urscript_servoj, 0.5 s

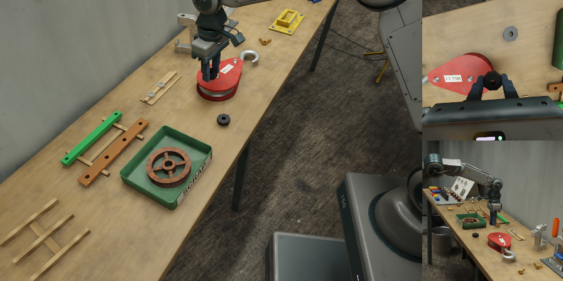R joints 59 45 37 76 -29 68 9, 540 -371 113, -1 -2 -100, 48 88 -2, 36. Torso joints 464. Camera 465 313 639, 7 -63 -77, -99 -12 1
servoj([1.0245, 0.7925, 0.6432, 1.3247, -0.4988, 1.1806, 0.1645])
rq_move(171)
set_torso([0.464])

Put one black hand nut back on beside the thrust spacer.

servoj([1.1562, 0.8702, 0.8543, 1.2758, -0.6628, 1.2722, -0.7999])
rq_move(194)
